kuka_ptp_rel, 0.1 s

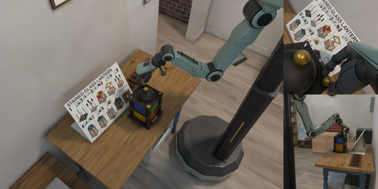R joints -41 12 116 -7 -91 10, 492 350 222, 0 0 -100, 88 48 0, 0, tips 5 43 148, 35 68 151, 9 53 84, -13 50 75. Torso joints 748. Base. Camera -16 1113 1285, 34 -51 -79, -82 -57 1

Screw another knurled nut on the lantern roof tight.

SET_thumb({thumb_x 1.6, thumb_y -0.7, thumb_z -0.3})
SET_index({index_x -1.7, index_y 1.3, index_z -0.5})
